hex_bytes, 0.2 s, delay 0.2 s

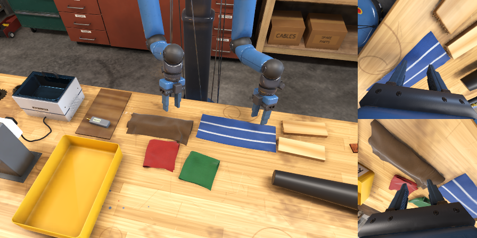R -64 800 711, -9 94 -33, 80 27 54, 48. L 306 852 677, -8 96 -28, 40 -22 -89, 52. Camera 1799, -3 78 62, 100 4 0

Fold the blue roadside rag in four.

7C26D685F7F88039C86BD74F7C48237E37F0646626
